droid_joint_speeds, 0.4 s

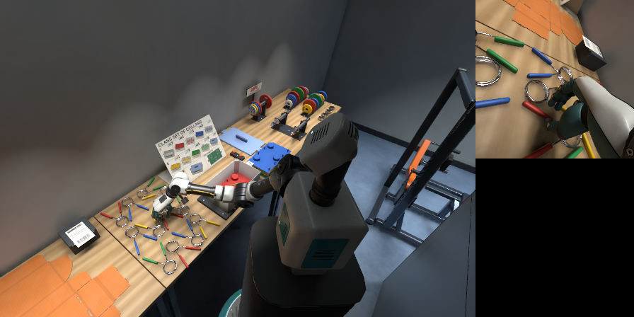R joints 22 22 75 44 -66 -39, 542 -339 44, 3 2 -100, 87 49 4, 21, tips 15 29 124, 23 65 125, 6 65 125, -10 40 66, -22 39 59. Torso joints 430. Base. Camera 260 419 1099, -6 -75 -65, -100 4 5

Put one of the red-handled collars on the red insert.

[0.00, -0.01, 0.00, -0.02, 0.01, 0.02, 0.78, 0.000, 0.000, 0.000, 0.000, 0.000, 0.000, 0.000, 0.000, 0.000, 0.000, 0.000, 0.000, 0.000, 0.000, 0.000, 0.000, 0.000, 0.000, 0.000]
